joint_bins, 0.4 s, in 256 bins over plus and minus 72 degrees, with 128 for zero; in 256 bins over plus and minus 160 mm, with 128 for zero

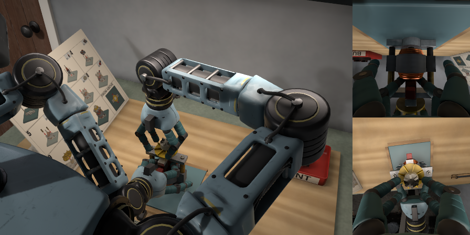R joints 103 32 -99 105 -80 85 -10, 436 -78 191, 0 0 -100, -15 -99 0, 40, tips 18 -28 131, 19 28 131, -19 28 131, -19 -27 131. L joints 98 -15 -129 106 -147 90 -132, 441 -80 100, 89 -5 -45, 6 100 0, 112, tips 18 71 129, 19 -70 129, -19 -18 131, -19 16 131. Torso joints 754. Base. Camera -116 -324 780, 72 27 -64, 34 -94 -1

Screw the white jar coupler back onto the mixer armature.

123 132 133 127 125 132 35 90 128 128 128 128 128 128 128 128 128 128 128 128 128 128 128 128 128 128 128 255 128 128 128 128 128 128 128 128 128 128 128 128 128 128 128 128
